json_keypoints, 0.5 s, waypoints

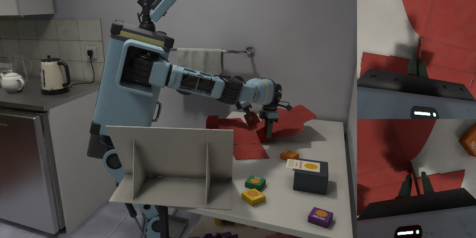R 599 -92 54, -3 -2 -100, -7 -100 3, 26. L 597 143 56, 42 -1 -91, -7 -100 -2, 2. Base. Camera -4 -1497 641, 12 94 -32, 99 -14 -3
{"right": {"points": [603.2, -89.1, 173.6, 600.9, -69.1, 53.1, 597.6, -114.7, 54.3]}, "left": {"points": [547.3, 144.2, 164.8, 596.5, 131.8, 55.5, 598.0, 153.8, 55.9]}, "base": [0.0, 0.0, 0.000]}

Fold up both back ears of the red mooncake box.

{"right": {"points": [599.7, -87.7, 178.1, 577.0, -68.3, 59.9, 574.2, -110.9, 61.2]}, "left": {"points": [490.4, 148.8, 134.7, 575.9, 134.2, 51.3, 577.4, 154.1, 51.7]}, "base": [0.1, 0.0, 0.000]}
